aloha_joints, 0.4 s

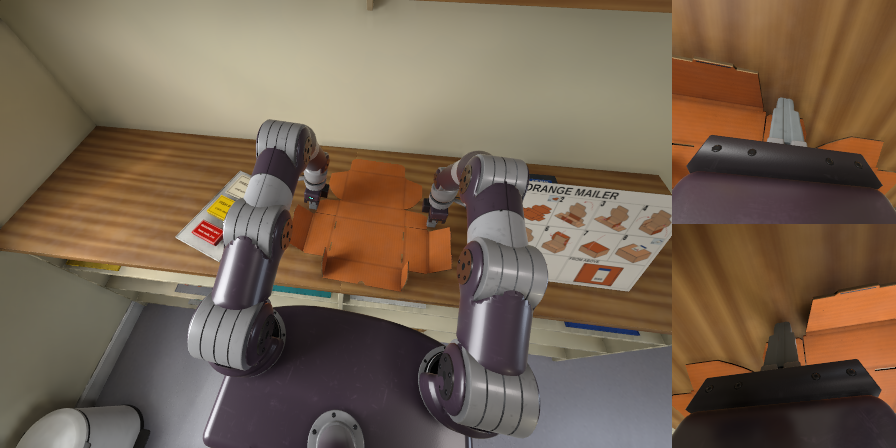R joints 0 63 10 71 -9 36 -83, 558 -206 13, 1 -9 -100, -100 -2 -1, 0. L joints 0 69 -5 82 -11 34 -79, 549 208 14, 0 10 -99, 100 2 1, 0. Torso joints 763. Base. Head 12 58. Camera 12 14 785, 52 11 -85, 21 -98 0
[-0.008, 1.199, -0.087, 1.440, -0.188, 0.593, -1.385, 0.00, -0.007, 1.094, 0.171, 1.236, -0.158, 0.632, -1.456, 0.00, 0.763, 0.000, 0.000, 0.000, 0.207, 1.006]

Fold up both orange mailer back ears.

[-0.011, 1.190, -0.087, 1.446, -0.151, 0.590, -1.412, 0.00, -0.010, 1.085, 0.171, 1.244, -0.121, 0.631, -1.483, 0.00, 0.763, 0.000, 0.000, 0.000, 0.207, 1.006]
